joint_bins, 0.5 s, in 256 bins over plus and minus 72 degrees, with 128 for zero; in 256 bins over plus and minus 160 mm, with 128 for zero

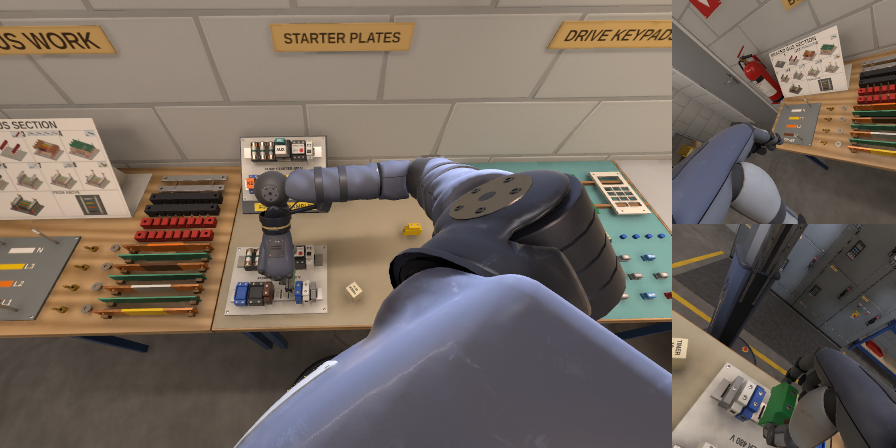R joints 36 42 -59 104 88 -87 -86, 349 -137 118, 0 0 -100, -73 68 0, 31, tips 15 14 124, 15 76 125, 7 45 63, -10 42 56, -22 42 51. L joints 43 60 -11 118 62 -101 30, 495 359 431, 0 0 -100, -100 0 0, 96, tips 15 12 123, 21 -106 124, 4 -106 125, -13 -107 122, -28 -104 102. Torso joints 910. Base. Head -44 57. Camera 101 -48 727, 39 -37 -84, -69 -72 0

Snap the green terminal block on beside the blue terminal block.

127 125 126 124 125 130 126 42 128 128 128 128 128 128 128 128 128 128 128 128 128 128 128 128 128 128 128 128 128 128 255 128 128 128 128 128 128 128 128 128 128 128 128 128 128 128 128 128 128 128 128 128
